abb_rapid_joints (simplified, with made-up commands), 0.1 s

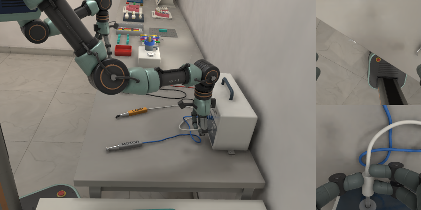R joints 22 22 67 19 -86 -71, 540 -421 48, 7 -4 -100, 45 89 0, 6, tips 0 -13 130, 12 9 130, -12 12 131. L joints 11 -1 103 -1 -113 90, 462 233 129, 0 0 -100, 0 -100 0, 126, tips 0 75 145, 12 -74 147, -12 -74 147. Torso joints 886. Base. Camera -82 -992 655, 51 68 -53, 83 -55 8
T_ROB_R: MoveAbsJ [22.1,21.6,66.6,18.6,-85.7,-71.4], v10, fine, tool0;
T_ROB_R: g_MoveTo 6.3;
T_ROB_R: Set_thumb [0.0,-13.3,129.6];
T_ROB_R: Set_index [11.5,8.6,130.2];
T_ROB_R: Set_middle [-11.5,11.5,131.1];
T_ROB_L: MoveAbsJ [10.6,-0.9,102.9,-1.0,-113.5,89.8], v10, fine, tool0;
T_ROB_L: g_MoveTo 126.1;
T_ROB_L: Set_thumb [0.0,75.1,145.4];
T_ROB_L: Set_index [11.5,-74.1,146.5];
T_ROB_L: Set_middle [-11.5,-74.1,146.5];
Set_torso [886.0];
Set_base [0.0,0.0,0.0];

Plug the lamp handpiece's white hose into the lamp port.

T_ROB_R: MoveAbsJ [24.2,21.5,63.5,18.1,-84.7,-72.4], v150, fine, tool0;
T_ROB_R: g_MoveTo 0.0;
T_ROB_R: Set_thumb [0.0,5.5,115.3];
T_ROB_R: Set_index [11.5,-5.7,120.7];
T_ROB_R: Set_middle [-11.5,-5.8,120.7];
T_ROB_L: MoveAbsJ [10.6,-0.9,102.8,-1.0,-113.5,89.8], v10, fine, tool0;
Set_base [-0.2,0.1,0.0];
